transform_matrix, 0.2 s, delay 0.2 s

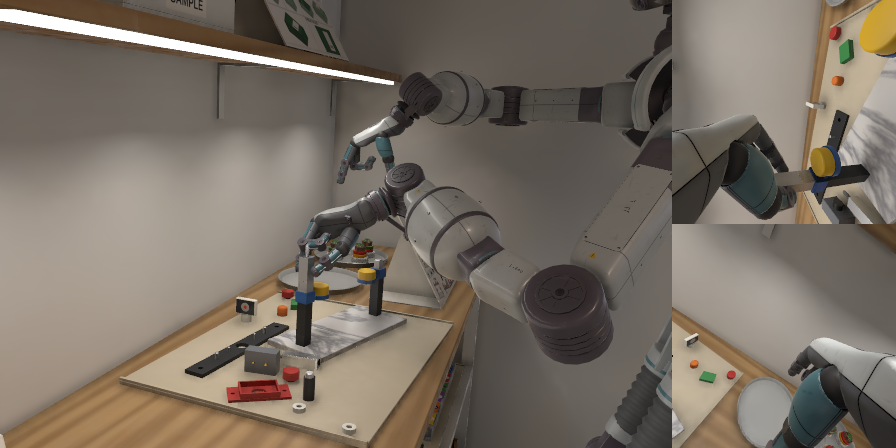R 702 -104 1129, 0 0 -100, 100 0 0, 85, tips 21 -14 152, 22 129 153, 8 55 93. L 704 312 1002, 27 71 -65, -95 32 -4, 8, tips 22 -38 153, 23 -78 155, 9 -55 79. Base. Camera 303 1468 1327, 28 -94 -19, -95 -30 5
right matrix: 0.000 1.000 -0.001 0.702 1.000 0.000 0.001 -0.104 0.001 -0.001 -1.000 1.129; gripper: 0.085; thumb: 0.021 -0.014 0.152; index: 0.022 0.129 0.153; middle: 0.008 0.055 0.093
left matrix: -0.179 -0.946 0.271 0.704 -0.621 0.322 0.714 0.312 -0.763 -0.041 -0.645 1.002; gripper: 0.008; thumb: 0.022 -0.038 0.153; index: 0.023 -0.078 0.155; middle: 0.009 -0.055 0.079
base: 0.000 0.000 0.000

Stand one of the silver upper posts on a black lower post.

right matrix: -0.026 1.000 0.003 0.695 1.000 0.026 -0.007 -0.095 -0.007 0.002 -1.000 1.139; gripper: 0.071; thumb: 0.022 -0.005 0.153; index: 0.022 0.113 0.154; middle: 0.009 0.055 0.093
left matrix: -0.178 -0.946 0.270 0.704 -0.622 0.321 0.714 0.314 -0.762 -0.041 -0.646 1.018; gripper: 0.015; thumb: 0.022 -0.031 0.153; index: 0.022 -0.083 0.155; middle: 0.009 -0.055 0.081
